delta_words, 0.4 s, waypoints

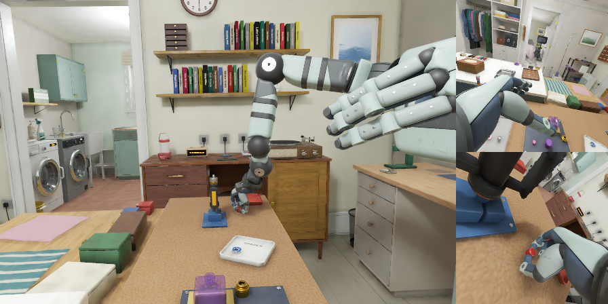R 31 342 910, -1 100 0, -55 0 84, 4, tips 15 26 89, 16 48 90, 5 38 53, -9 36 46. L 133 8 255, -42 48 77, 89 4 46, 81, tips 13 10 103, 18 -89 104, 3 -89 105, -11 -90 102. Base. Camera 338, 0 14 99, 100 2 0

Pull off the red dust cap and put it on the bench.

R down 3 near 1 tipaway 0 open 3t500498500i500503500m500500500r500499500 L left 1 tipaway 0 B500500500
